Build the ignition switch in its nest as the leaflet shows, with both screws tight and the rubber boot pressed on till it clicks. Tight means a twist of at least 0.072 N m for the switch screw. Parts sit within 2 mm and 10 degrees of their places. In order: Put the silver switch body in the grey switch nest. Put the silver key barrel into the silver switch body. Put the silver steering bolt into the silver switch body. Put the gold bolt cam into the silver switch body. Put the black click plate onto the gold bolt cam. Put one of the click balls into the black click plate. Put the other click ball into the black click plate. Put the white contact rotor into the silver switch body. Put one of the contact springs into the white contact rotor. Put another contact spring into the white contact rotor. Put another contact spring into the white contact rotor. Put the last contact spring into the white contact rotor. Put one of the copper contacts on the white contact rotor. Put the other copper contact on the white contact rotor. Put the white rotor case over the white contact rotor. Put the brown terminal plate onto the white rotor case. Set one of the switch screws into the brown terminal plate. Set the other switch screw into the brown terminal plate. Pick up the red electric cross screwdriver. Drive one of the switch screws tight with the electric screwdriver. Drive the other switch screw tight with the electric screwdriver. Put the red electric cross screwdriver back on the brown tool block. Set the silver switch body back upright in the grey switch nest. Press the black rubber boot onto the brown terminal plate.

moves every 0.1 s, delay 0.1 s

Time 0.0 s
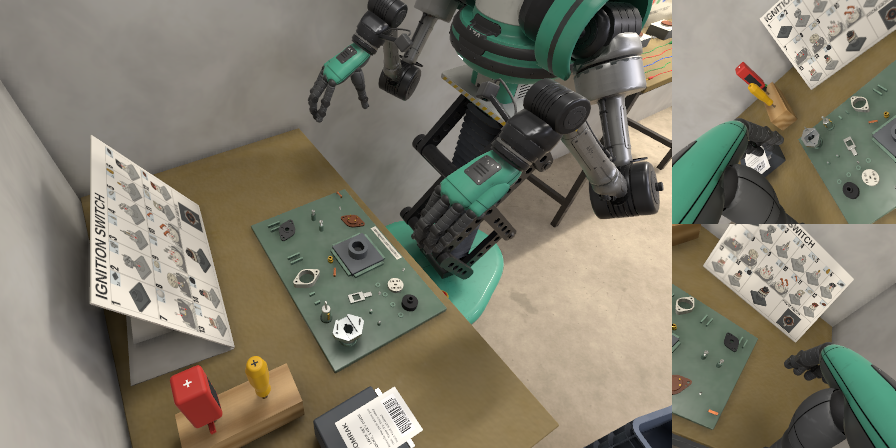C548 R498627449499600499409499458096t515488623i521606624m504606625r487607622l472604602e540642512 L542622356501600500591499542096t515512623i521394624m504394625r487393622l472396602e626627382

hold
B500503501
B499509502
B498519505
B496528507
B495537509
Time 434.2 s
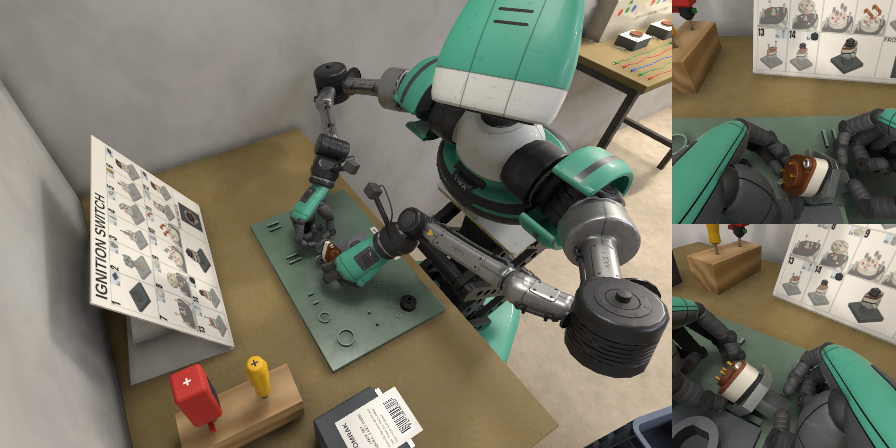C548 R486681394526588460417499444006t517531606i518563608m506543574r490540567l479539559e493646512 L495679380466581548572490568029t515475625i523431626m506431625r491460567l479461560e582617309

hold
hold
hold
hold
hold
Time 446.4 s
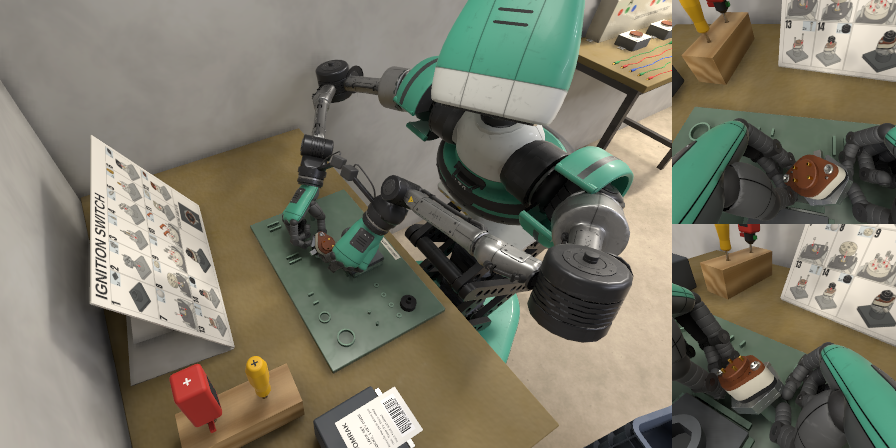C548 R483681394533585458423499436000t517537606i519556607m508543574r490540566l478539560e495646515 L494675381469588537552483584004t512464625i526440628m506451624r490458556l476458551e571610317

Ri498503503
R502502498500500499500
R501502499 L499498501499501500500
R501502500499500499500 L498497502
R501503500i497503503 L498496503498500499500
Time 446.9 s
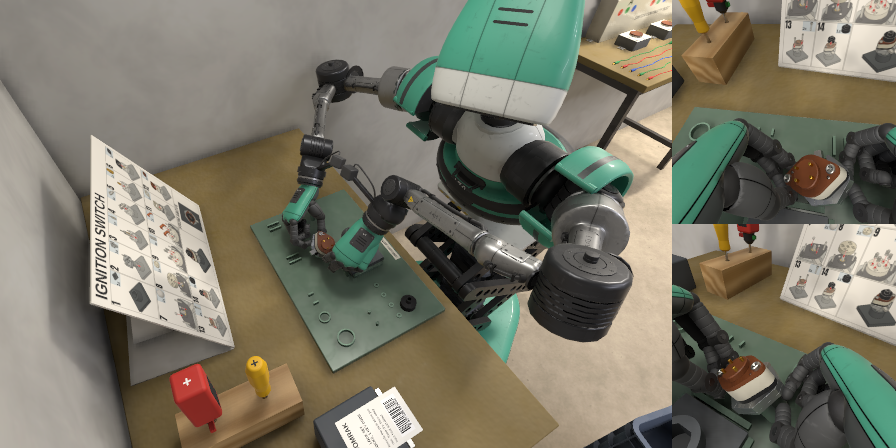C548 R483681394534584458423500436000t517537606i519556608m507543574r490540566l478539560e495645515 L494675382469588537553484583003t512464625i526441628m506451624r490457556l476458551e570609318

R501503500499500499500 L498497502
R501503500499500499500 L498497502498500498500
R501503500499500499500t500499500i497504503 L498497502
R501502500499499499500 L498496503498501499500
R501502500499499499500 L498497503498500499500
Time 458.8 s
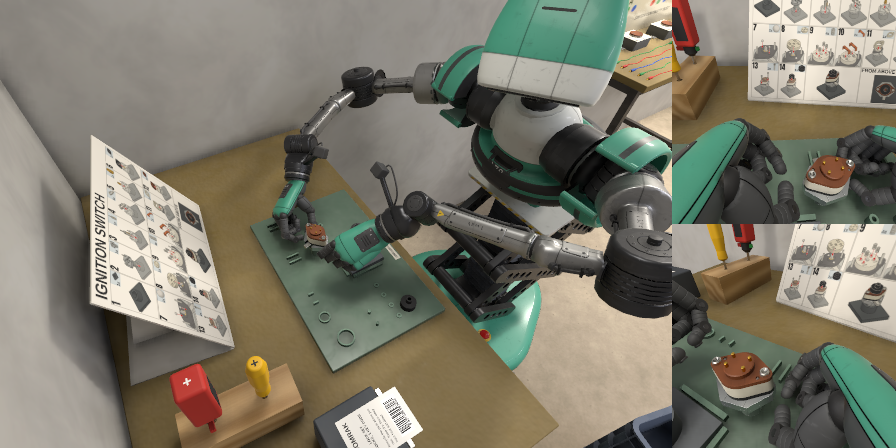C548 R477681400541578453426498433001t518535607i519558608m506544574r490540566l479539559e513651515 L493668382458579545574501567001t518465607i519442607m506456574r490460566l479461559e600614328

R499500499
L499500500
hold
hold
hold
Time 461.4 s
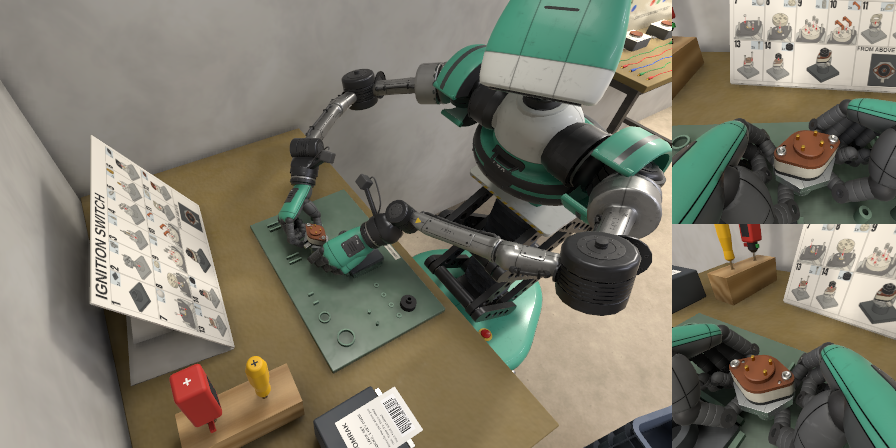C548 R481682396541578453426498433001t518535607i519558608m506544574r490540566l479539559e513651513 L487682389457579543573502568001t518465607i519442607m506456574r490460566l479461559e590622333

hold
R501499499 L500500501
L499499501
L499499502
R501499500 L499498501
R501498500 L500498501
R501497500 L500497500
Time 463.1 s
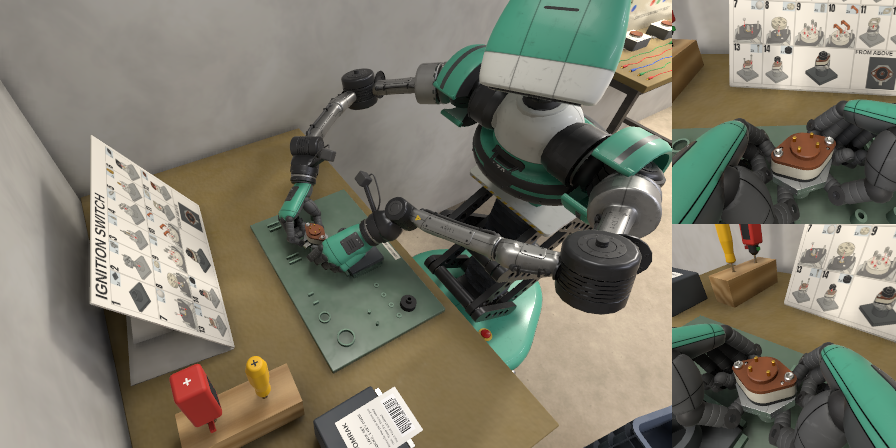C548 R481680396541578453426498433001t517535606i518559608m506544574r490540566l479539559e513651513 L487680390458579544573502568001t518464606i518441608m506456574r490460566l479461559e589621334

hold
Rt501500500
hold
hold
Ri500499500
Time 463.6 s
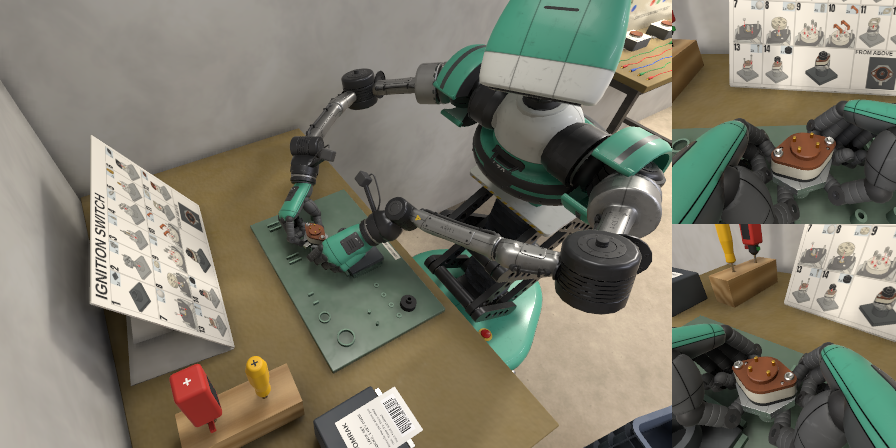C548 R481680396541578453426498433001t518535606i518559608m506544574r490540566l479539559e513651513 L487680390457579544573502568001t518464606i518441608m506456574r490460566l479461559e589621334

hold
Lt500501500
hold
Li500499500
hold
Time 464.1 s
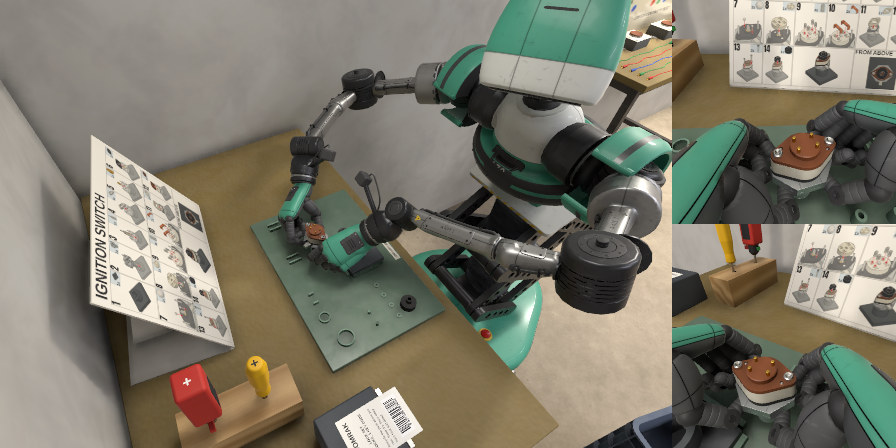C548 R481680396541578453426498433001t518535606i518558608m506544574r490540566l479539559e513651513 L487680390458579544573502568001t517465606i518441608m506456574r490460566l479461559e589621334

R501499500500501500500 L500499500500501500500e501496500
R501499499500502500500 L500499499500503500500
R501499499500505501500 L500499497500505500500t501499500
R502499498500507501500 L500499496500507500500i500501500
R502498498500509501500 L499498495500509501500
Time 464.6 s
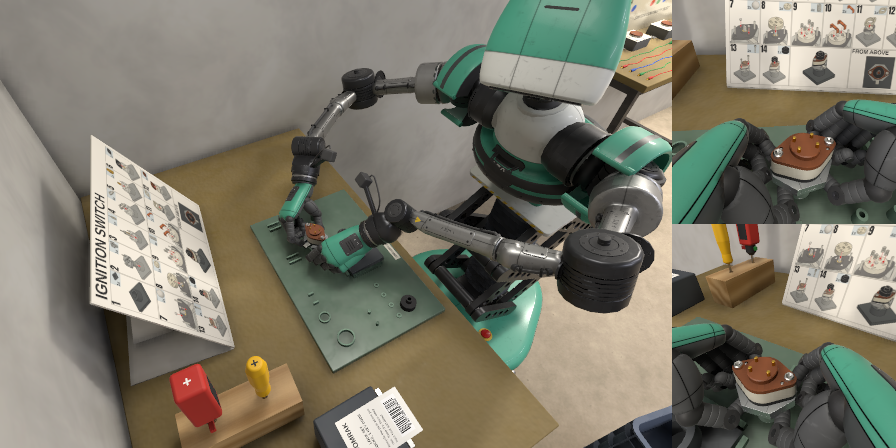C548 R482680395538578451423498436001t518535606i518558608m506544574r490540566l479539559e513650514 L486681389460579546576502564002t517465606i518441608m506456574r490460566l479461559e591620333

R502498498500510501500 L498498495500510501500
R502499497500510500500i499500500 L498499495500510501500
R502499497500510500500 L499499495500510501500
R503499497500510501500 L499499495500510500500
R503499497500510501500 L499499496500510500500t500499500e501488502
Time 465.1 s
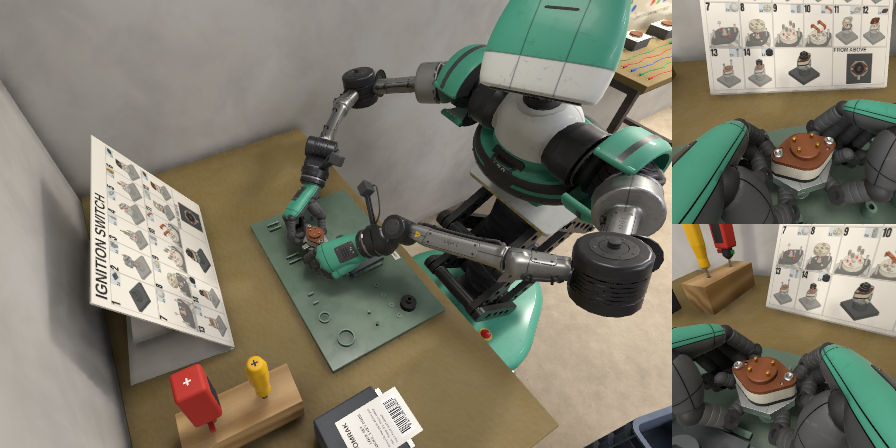C548 R482680394530578446414498448001t518535606i518559608m506544574r490540566l479539559e513650514 L486681387466579551586503552001t518465606i518441608m506456574r490460566l479461559e593620331

R502499497500510501500 L499499496500511500500e499486504
R502499497500510501500 L498499496500511501500
R502498497500511501500i500500499 L498498495500510501500e498493503
R503499497500511500500 L498498495500510501500i500501499e499501500
R503499496500510500500 L498499495500510501500e500510497
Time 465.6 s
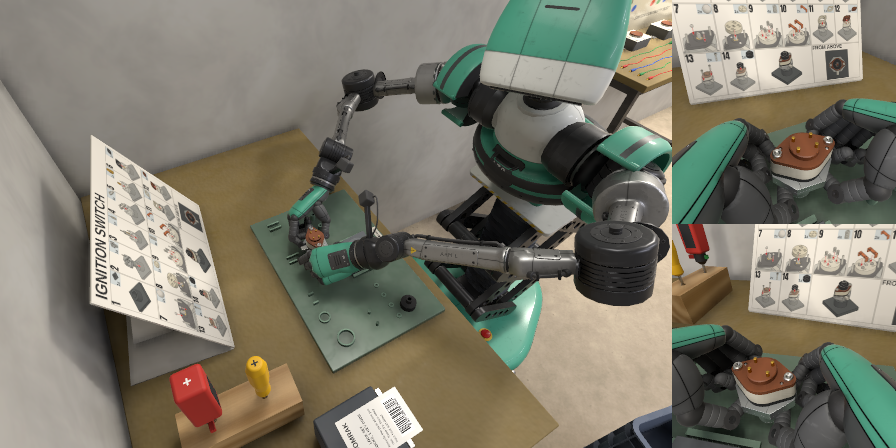C548 R483680392518578440406496467001t518535606i518559608m506544574r490540566l479539559e513653512 L485681385477579557594503533001t517464607i518441608m506456574r490460566l479461559e592615333

R502498496500510501500 L497498496500510501500t501499499
R503499497500509501500 L497498497499509501500
R503499497501508500500 L498499497500508501500t501500499
R502499498501506500500e498499494 L498498498500506501500
R502499498500504500500i500499501 L499499498500504501500
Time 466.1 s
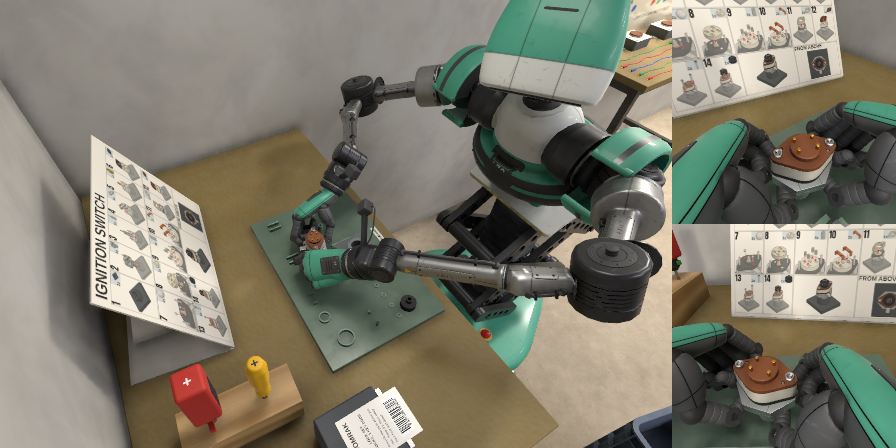C548 R483680390508579439402496482001t517535606i518559607m506544574r490540566l479539559e513655509 L484681383485578560598505518000t517464606i518441608m506456574r490460566l479461559e593626330

R501499499500502501500
L501499501500501500500t502500500
Rt500500499
hold
hold
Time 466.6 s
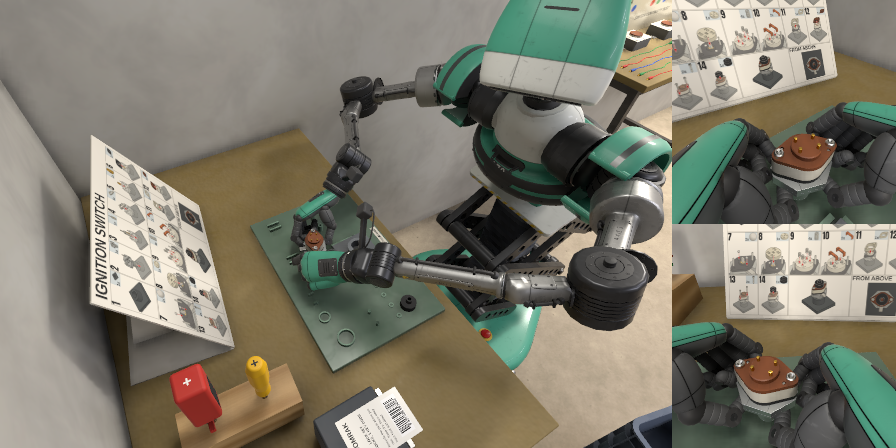C548 R483680390506579439401496485001t517535606i518558608m506544574r490540566l479539559e512654508 L484680382487578561599505515001t517465605i518442608m506456574r490460566l479461559e593627330

hold
hold
Ri500500499
Rt501501499
Ri500501500 Lt501499500i499500501
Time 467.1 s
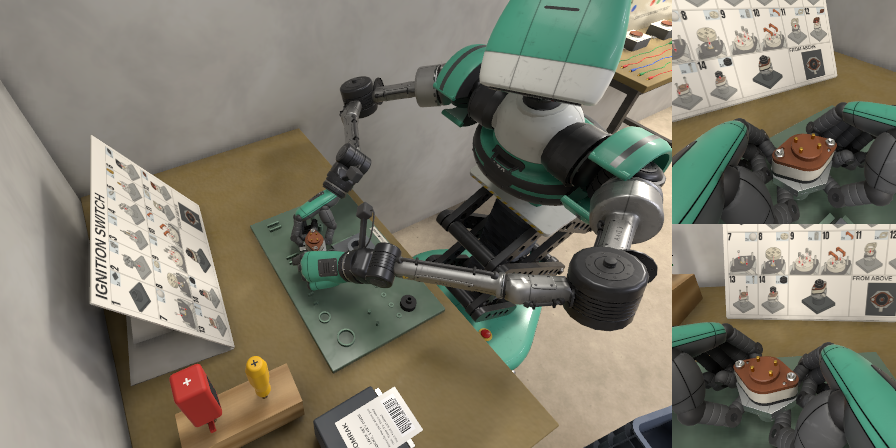C548 R483680390506579439401496485001t517535606i518558608m506544574r490540566l479539559e512654508 L484680382487578561599505515001t518465605i518442608m506456574r490460566l479461559e593627330

hold
hold
hold
Li500500499
Rt500500501
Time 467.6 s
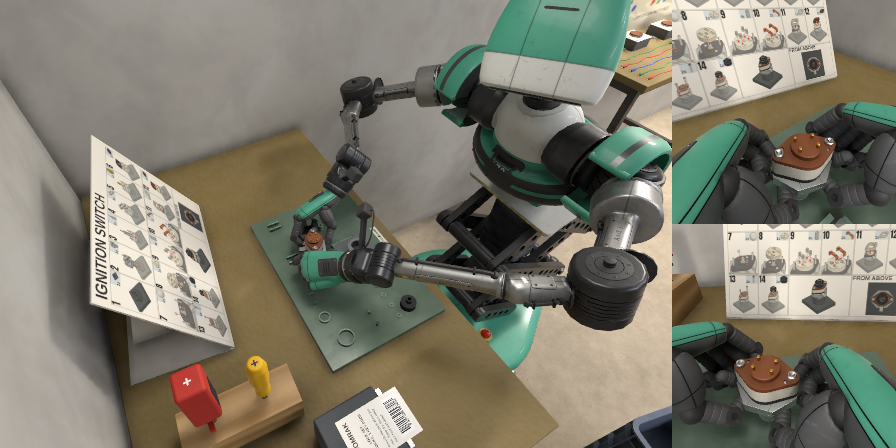C548 R483680390506579439401496485001t518536605i518559608m506544574r490540566l479539559e512654508 L484680383487578561599505515001t518464605i518441609m506456574r490460566l479461559e593627330

Ri500499500 Li500501499
hold
hold
hold
R501499500500502500500 L500500500500502500500
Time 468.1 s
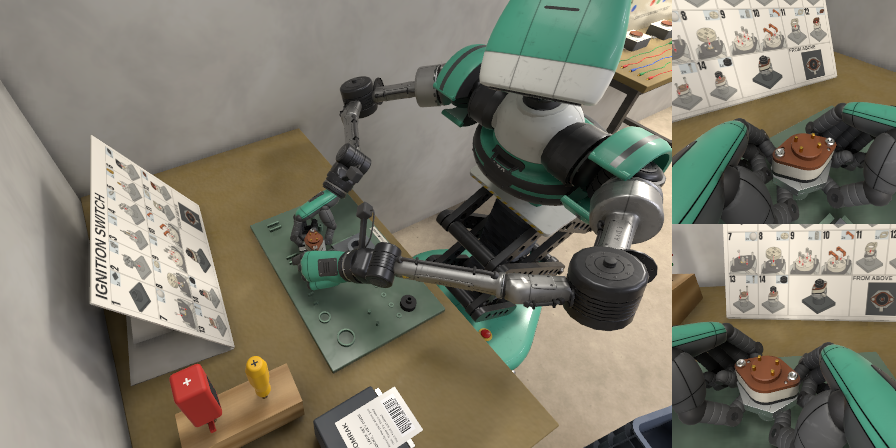C548 R483680390506579439401496485001t517535606i518559608m506544574r490540566l479539559e512654508 L484680383487578561599505515000t517464605i518441608m506456574r490460566l479461559e593627330

R502499499500504500500 L500500499500504500500
R502499497500506500500 L499500498500506500500
R503499496501507500500t501501499 L498499497500507500500
R503499496501509500500 L498499497500509500500
R503499496500511500500 L499499497501511500500t502500500
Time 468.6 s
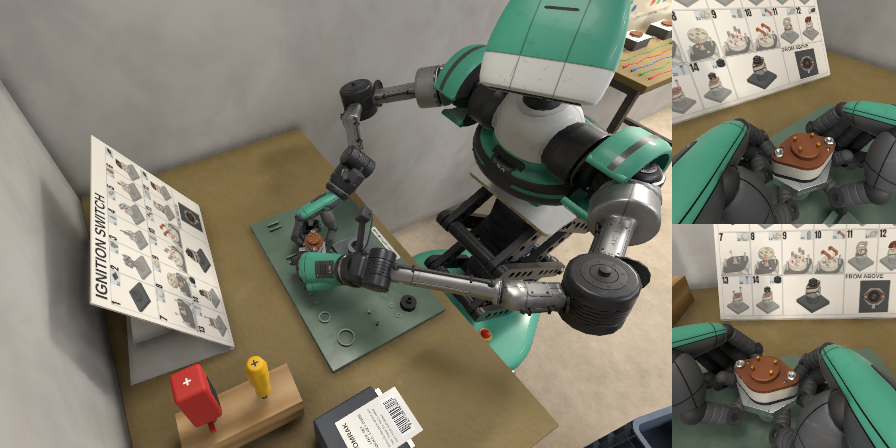C548 R483680389501579439400496494001t518536606i518559608m506544574r490540566l479539559e512656504 L483681381492578562600505506000t518464605i518442608m506456574r490460566l479461559e592634331

R504499495500511500500 L499499496501511500500
R504499495501511500500 L498500496500511500500t501501500
R503499495501511500500i500499499 L498500497500511500500
R503499495501512500500 L498500497500511500500
R503499495501512500500 L498499497501511500500i500500499
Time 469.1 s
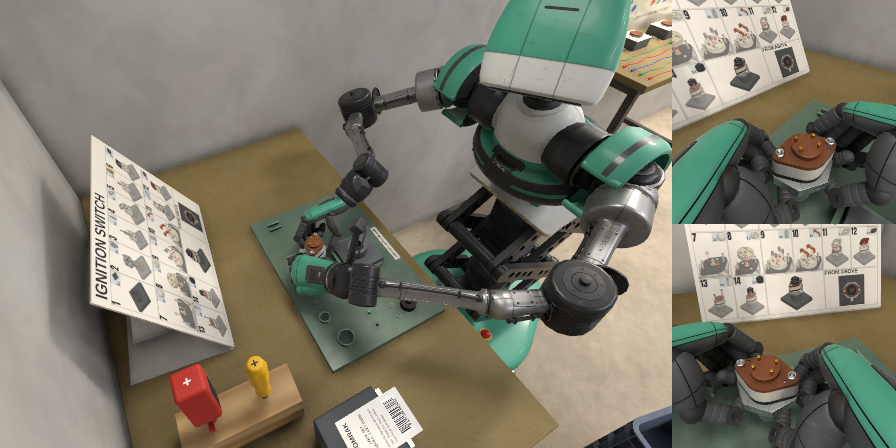C548 R484680387490579440401497513000t518536605i518559608m506544574r490540566l479539559e511659496 L483681379505578563599505486001t518465605i518442608m506456574r490460566l479461559e587640335

R503499495501511500500i500499500e498501480 L498499497500511500500
R502499495500510500500e498500481 L498499497500510500500
R502499496500509501500t500499500e499500483 L498499497500509500500t501499500
R502499497500508501500 L499499498500507500500
R502499498501505500500 L500499499500505500500i500500501
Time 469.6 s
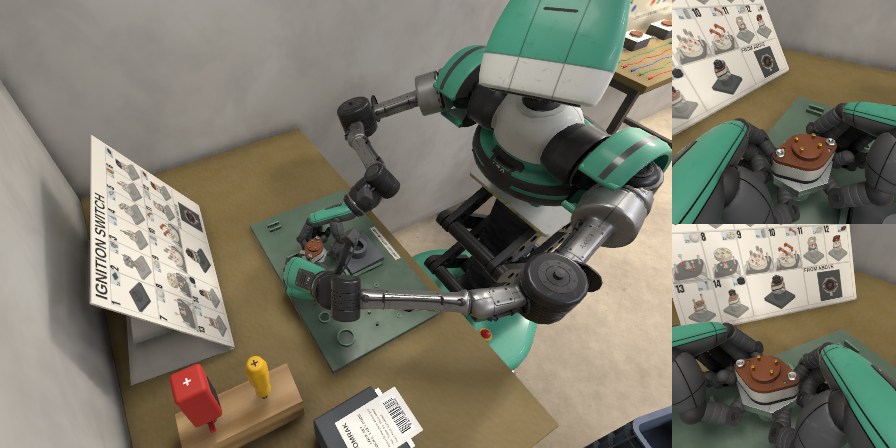C548 R485680385479580443405496530001t518535605i518558608m506544574r490540566l479539559e511660487 L482681378516577562595505469001t518465605i518441607m506456574r490460566l479461559e580642342

R501500499 L501500500
R500500500500501500500 L501501500
R500501500t500501500 L501502500i499500500
R501501500
R501502500 L500501501
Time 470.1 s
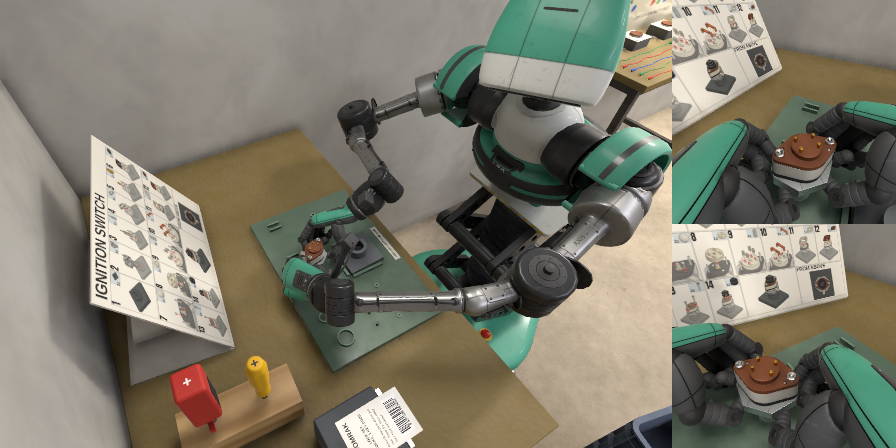C548 R485681384477580444406497534001t517535605i518558608m506544574r490540566l479539559e511660486 L483682377518577562594505466001t518464605i518441608m506456574r490460566l479461559e580643343

L500501501i500500499
R500501500 Lt500500501
R500501500 L500501500
hold
Rt500500501i499501500
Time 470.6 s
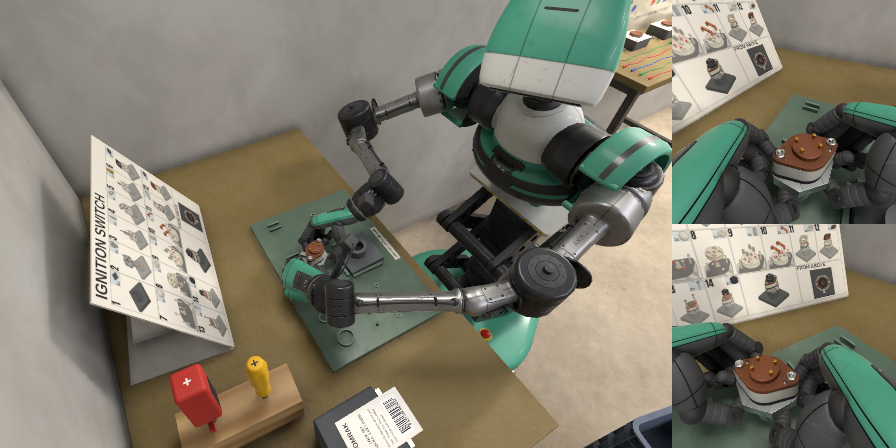C548 R485682384477580444406497534000t517536606i518558608m506544574r490540566l479539559e511660486 L483682377518577562594505466001t518464606i518441607m506456574r490460566l479461559e579643343

Li500500501
hold
Ri500500501
Ri500499500
R501500502t500499501i500499500 L500500499
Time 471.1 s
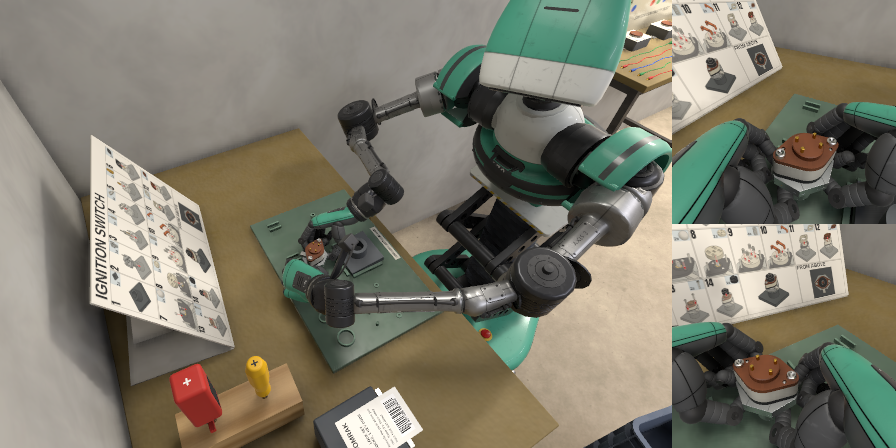C548 R485682384477580444406497534000t517536606i518559608m506544574r490540566l479539559e511660486 L483682377518577562594505466001t518464606i518441608m506456574r490460566l479461559e579643343

R502500505499499500500t501499501 L500500496499500499500
R502500507498499499500 L499500493498499499500
R502499508498499499500 L498499492498499499500
R502499507498499499500 L499499492498499499500
R502499506499498500500t499500499 L499499493498499499500
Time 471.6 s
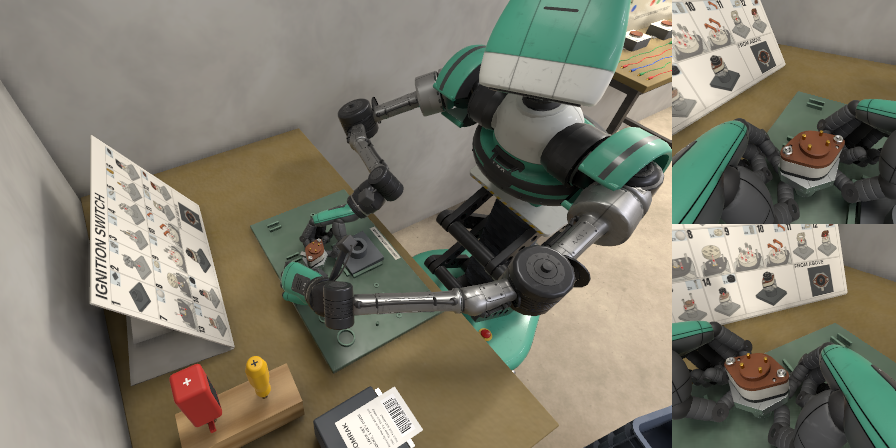C548 R486682387478579442406498533001t518535607i518558608m506544574r490540566l479539559e511661489 L482683375518578560594504467001t518464606i518441608m506456574r490460566l479461559e579642344

R501500505499497500500 L500499494498498499500
R499500504499496500500 L501499495498497499500e504494495
R498499503499494500500 L502498497499495499500
R497499502500491500500 L503498498499492499500
R497499502500489500500 L505499499500490499500
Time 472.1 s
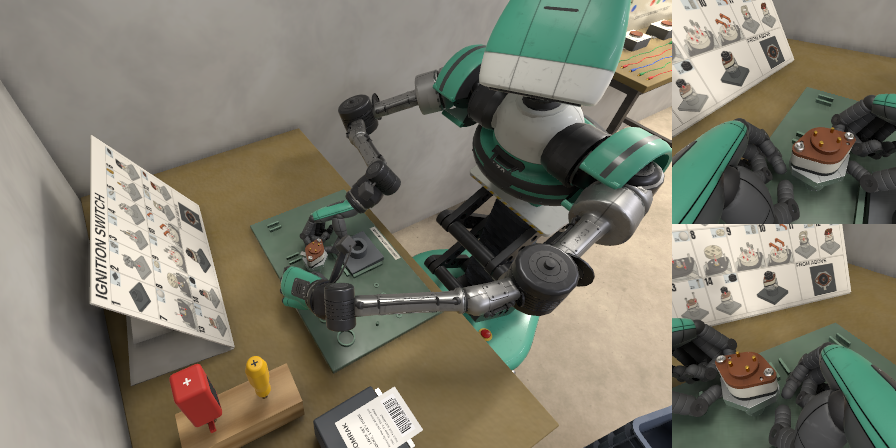C548 R486682389483578439403498525001t517535606i518558608m506544574r490540566l479539559e512660496 L482682372516579559596501473001t518464606i518441608m506456574r490460566l479461559e581640341

R496500502500488501500 L506498498500488500500
R495499502500487501500 L506498499500487500500
R494499501500486501500 L506498499500486499500
R494499501500485501500e500491517 L506497500500485499500
R494500501500485500500e500490516 L507498499500485499500e517484487
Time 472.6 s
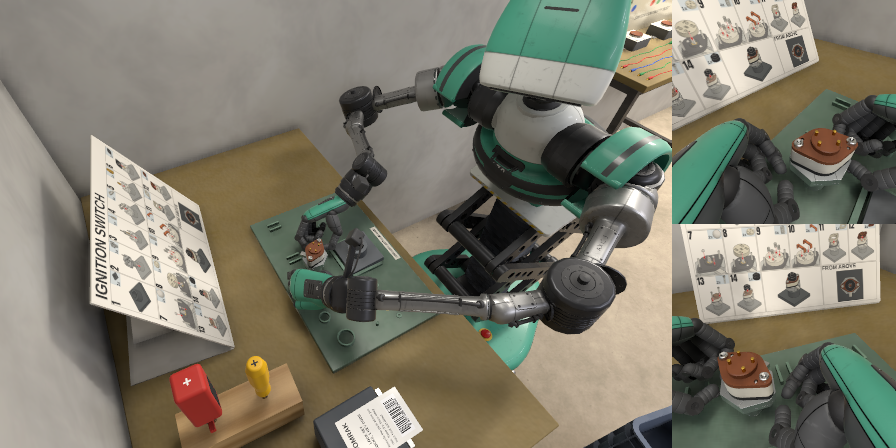C548 R484681389496578437400497503001t517535606i518558608m506544574r490540566l479539559e512657504 L484682371504579561600499495001t518464606i518441608m506456574r490460566l479461559e591637332

R495500501500485500500 L507498500500486499500
R495499500499486500500 L506498500500486499500
R494500500499486501500 L506498500501485499500
R494499500500486501500 L506498501501485499500
R494499500500485500500 L506498501500485499500
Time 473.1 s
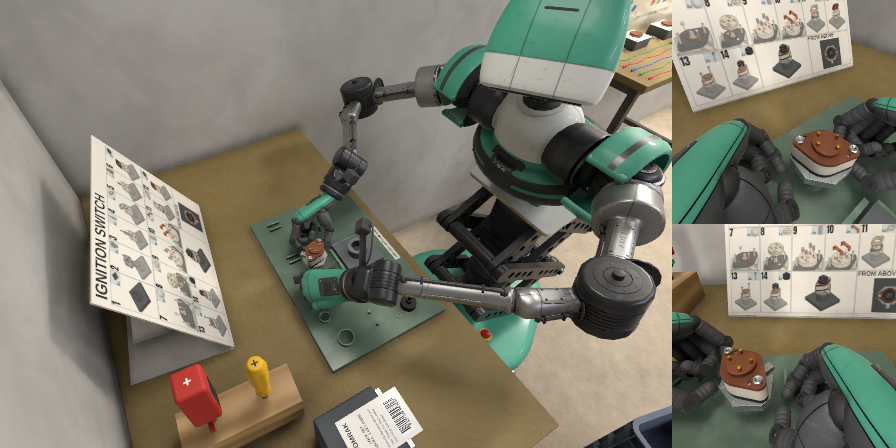C548 R482682389511578438403496478001t517535606i518558608m506544574r490540566l479539559e513654509 L487681371489579560598497521001t518464606i518441608m506456574r490460566l479461559e598627327

R495499499500485500500 L506499502500485500500e505467502
R494499498500485500500 L506499502500485500500e503469504
R495500498500485500500 L507500503501486499500e503479503
R495500498500485500500 L506500503501485499500e503493500
R496500498500486500500 L505500503500485499500e503502498
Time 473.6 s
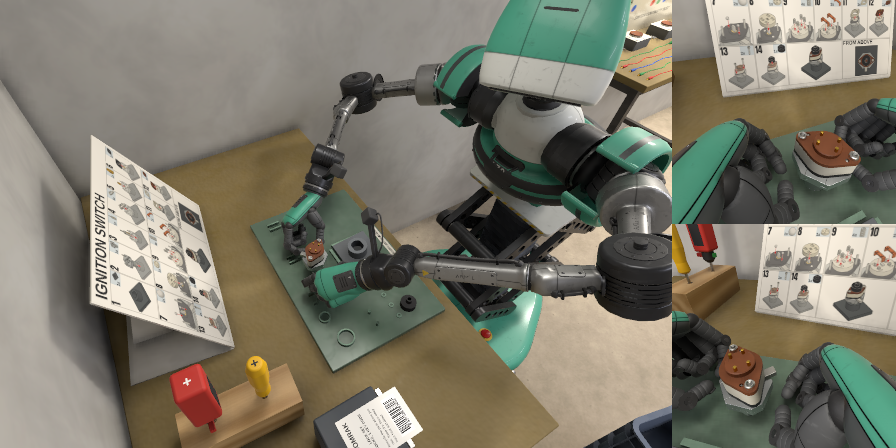C548 R480682389527578443412496453001t517535606i518558608m506544574r490540566l479539559e512651509 L489680372475579556589497545001t518464606i518441608m506456574r490460566l479461559e600616328

R496499497500486500500 L504500504500485500500e502504498
R496498496500485500500 L504499504500485500500
R497499496500485500500 L504501504500484500500
R497500496500485500500 L503500504499484500500
R498500495500485499500 L502501505499485501500
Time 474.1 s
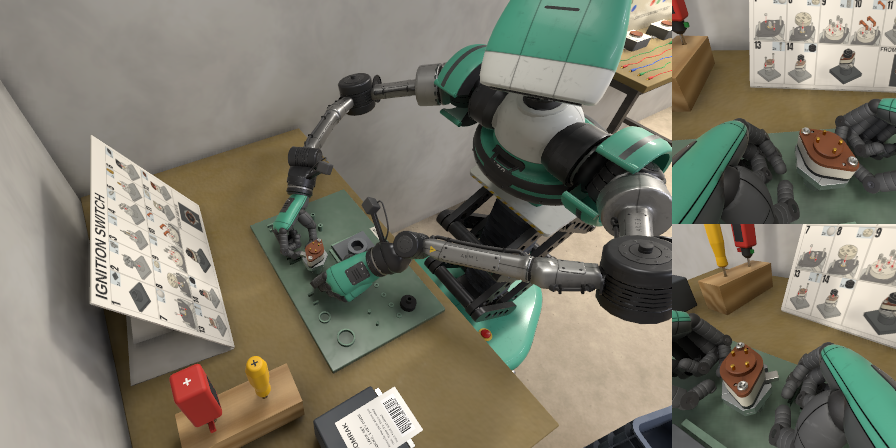C548 R478681387540578452426496432001t517535606i518558608m506544574r490540566l479539559e510651504 L491681373461579547574497567001t518464606i518441608m506456574r490460566l479461559e599619328

R498500495500485499500 L501500506499485501500e489501506
R499499495500485500500 L502502507499485501500e486501508
R499499495501485500500 L501501506499484501500e485500509
R499499495501485500500 L501502506499485501500
R499499494501486500500 L501501506499486500500
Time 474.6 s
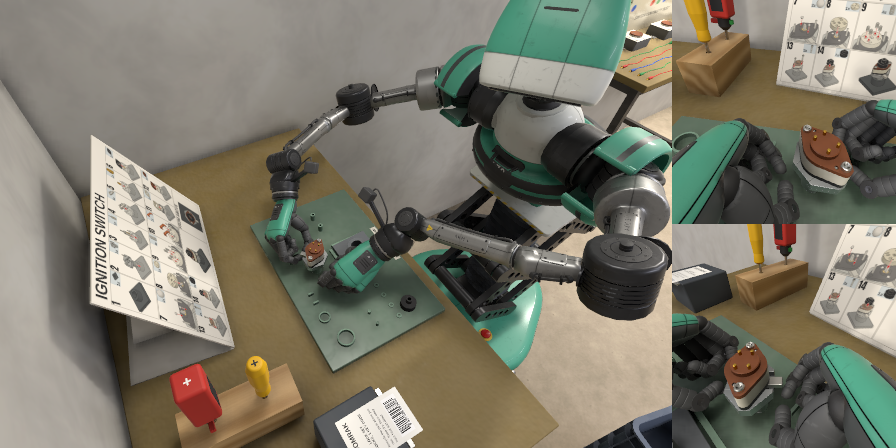C548 R477682385551578464444497417001t517535606i518558608m506544574r490540566l479539559e509653495 L491681375449579535555499583001t518464606i518441608m506456574r490460566l479461559e594619330

R499500495500488500500 L501502505499487500500
R500499496500489500500 L500501504499488500500
R501500497500491500500 L500501504499490500500
R501499497501493500500 L500500503499493500500
R502500498501496500500 L499500503500495500500
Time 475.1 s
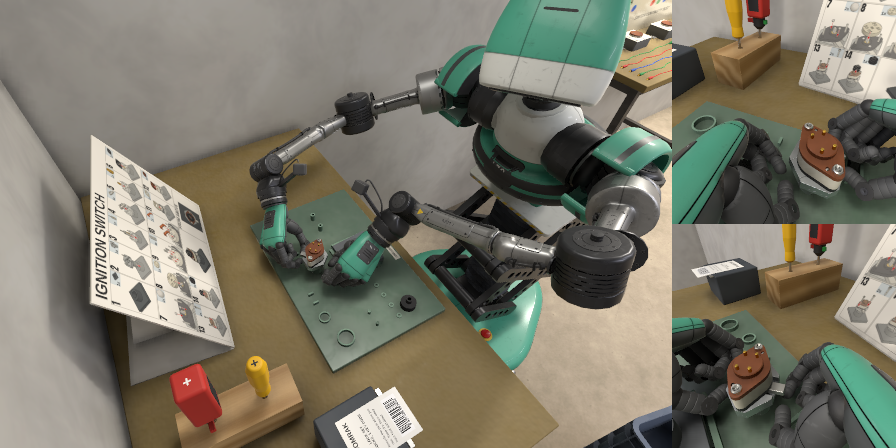C548 R477682383558578476464498407001t517535606i518558608m506544574r490540566l479539559e509652483 L491682377442579521535501594001t518464606i518441608m506456574r490460566l479461559e587621336

R503499497500497500500 L498500503
R504500498 L497500503500499500500
R504500498e499497501 L496500502e496497505
R504500499 L496500502
hold
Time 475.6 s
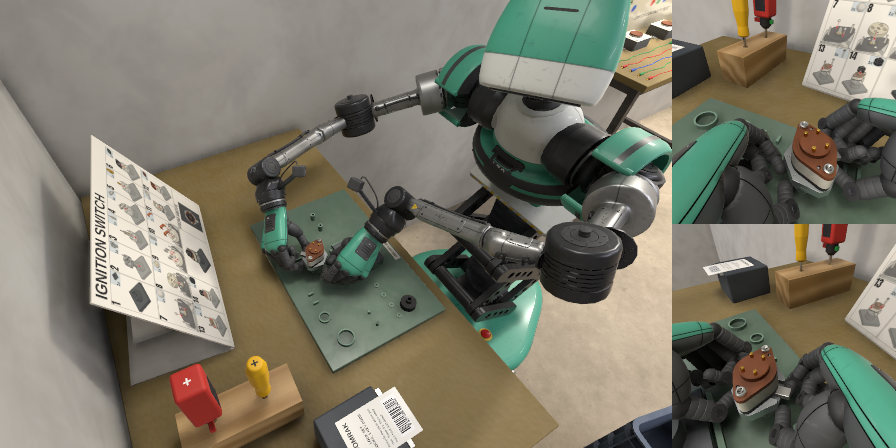C548 R479682382559578479468498405001t517535606i518558608m506544574r490540566l479539559e508651482 L489682379442579519532501595001t518464606i518441608m506456574r490460566l479461559e584620338

hold
hold
R501499499 L499499500
R502499499 L498499501
R503499499501501501500 L497499501
R503499500 L498499501
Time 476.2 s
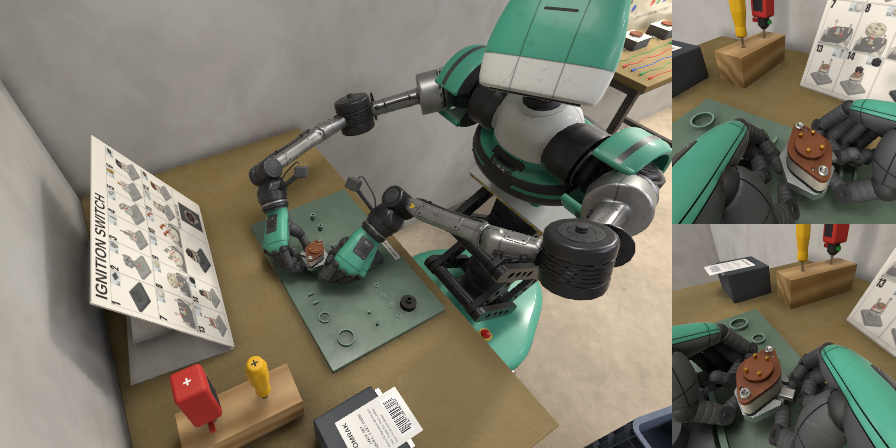C548 R480682382559578479468498405001t517535606i518558608m506544574r490540566l479539559e508651482 L488682379442579519532501595001t518464606i518441608m506456574r490460566l479461559e584620339

R502498500 L499498501
R501497500 L500497501
Ri500500499 L500497500
R501496500 L500496500
R500495500t501500500 L500495500
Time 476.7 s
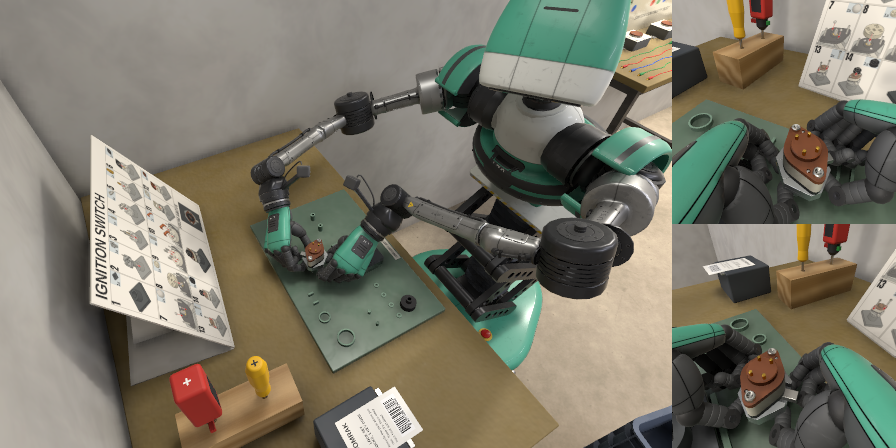C548 R480681382558579479467499406001t517535606i518559608m506544574r490540566l479539559e508651483 L488681379442579519532501595001t517465606i518441608m506456574r490460566l479461559e584620339

R500495500 L500495501
Ri500500501
R501498500
L501499500i500501499
hold
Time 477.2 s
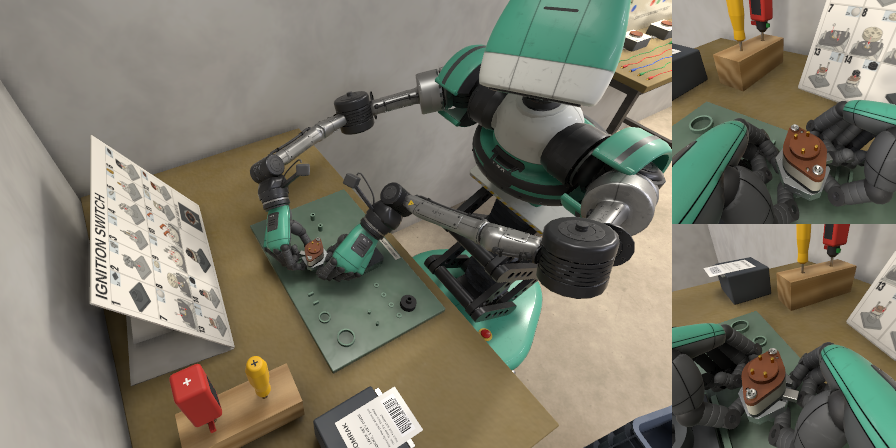C548 R480680382558579479467499406001t517535606i518559608m506544574r490540566l479539559e508651483 L488680379442579519532501595001t517465606i518441608m506456574r490460566l479461559e584620339

Rt501501500i500500499
hold
R501497501 L501497500500501500500
R502494501499502500500 L501494501499503500500t501500500
R503490502498504500500 L502490501498504501500
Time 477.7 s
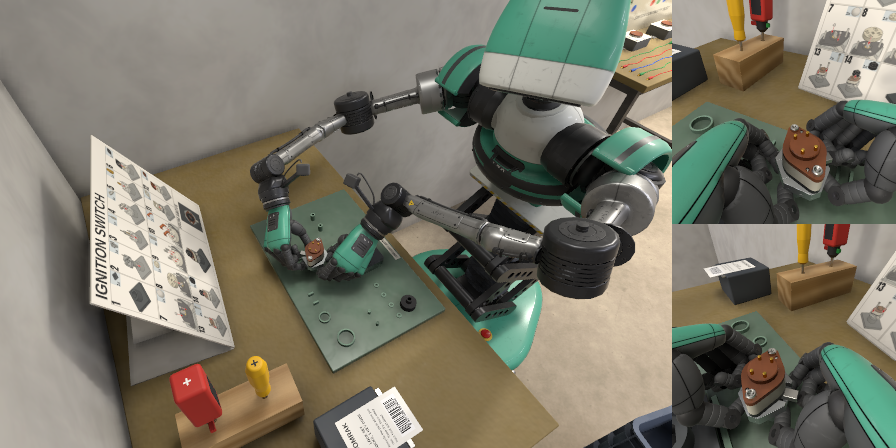C548 R480679382558579479467499406001t518535606i518559608m506544574r490540566l479539559e508651484 L488680379442579519533501595001t517465606i518441608m506456574r490460566l479461559e584619338

R504487503498505500500 L503487501498505501500
R505486503498506501500i500499500 L504485501498506501500
R506486504498507501500 L505485501498507500500
R508488505499507501500 L507488501498507500500e511492493
R509491506499508500500 L508491502499508500500e512492493
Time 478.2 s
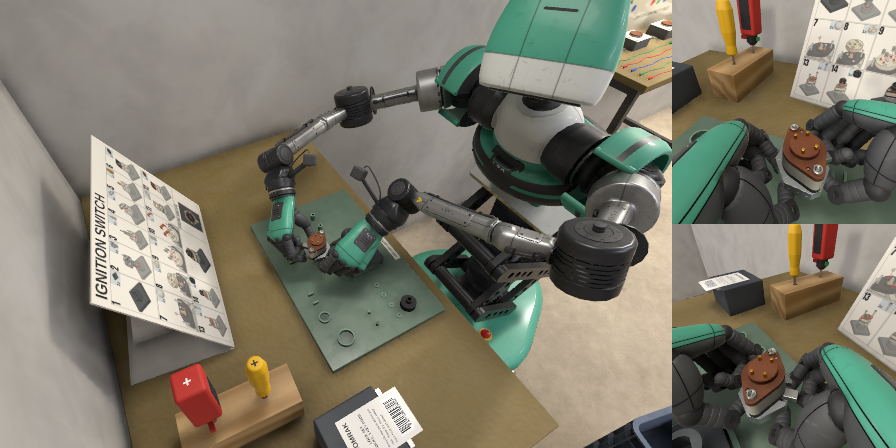C548 R482673383554578470457495410001t518535606i518559608m506544574r490540566l479539559e508650492 L489674379443579522542505591001t517465607i518441608m506456574r490460566l479461559e589616335

R511493506499509500500 L509493502500509500500
R513495507500510500500 L511495504500511500500
R515497508500510500500 L512497504500510500500
R514497507500510500500 L512497504500510500500
R512497506500508499500 L510497503500508500500
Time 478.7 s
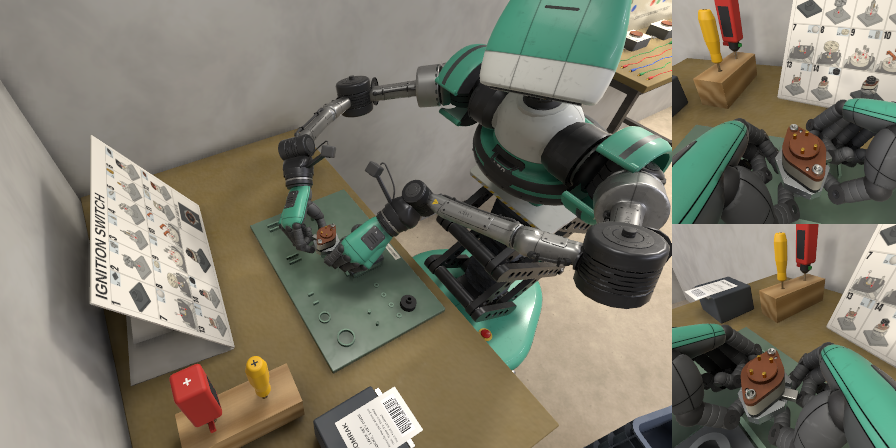C548 R488671386549578461443495418001t518535606i518559608m506544574r490540566l479539559e509648504 L495671381448579531556505582001t518465607i518441608m506456574r490460566l479461559e596615331

R510497504500506500500 L508497502500506500500
R506498503 L505498501500504500500
R503499501500501500500 L502499501
hold
hold
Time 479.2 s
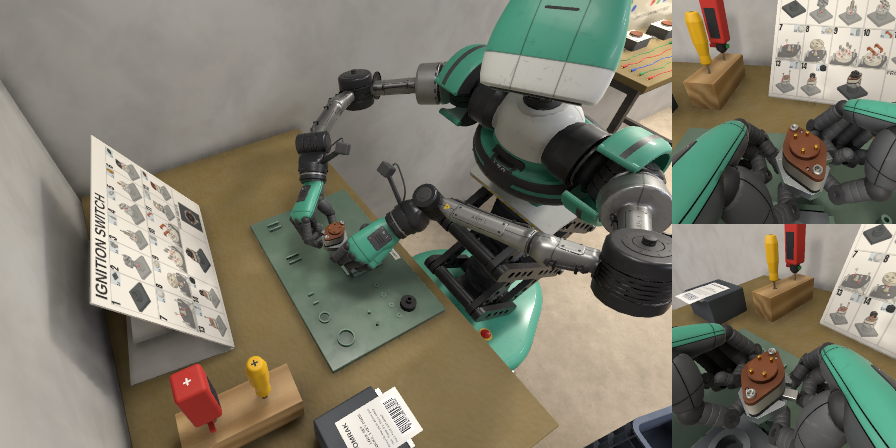C548 R491670387546578457437495422001t518535606i518559608m506544574r490540566l479539559e510648507 L497671382450579535563505578001t518465606i518441608m506456574r490460566l479461559e599615329

hold
Ri500500499
hold
R501499501
R502499502500502500500 L502499501500501500500
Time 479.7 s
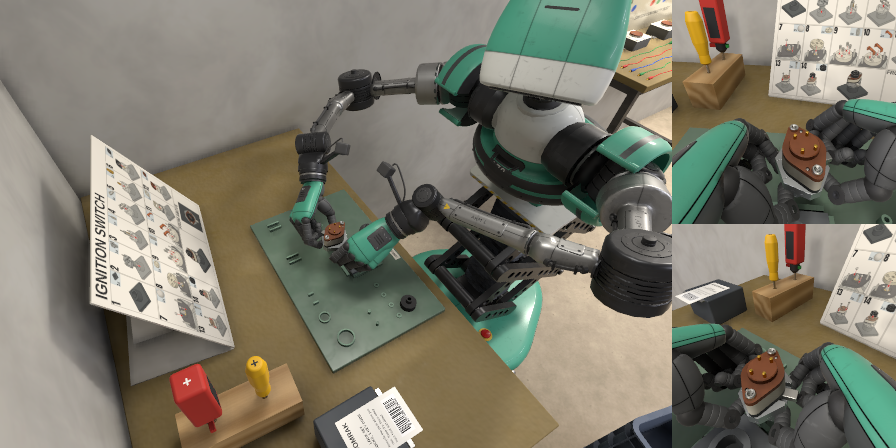C548 R491670387546578458437495422001t518535606i518559607m506544574r490540566l479539559e510648507 L497671382450579535563505578001t518465606i518441608m506456574r490460566l479461559e599615329

R504499503500504500500 L504499502500503500500
R508499504500506500500i500499500 L506499502500506500500
R510499505500508500500 L508499502500508500500e511497495
R513499506500509500500e503493513 L509499502500509500500
R514499506500510500500t500500499 L510500504500510500500t501499499
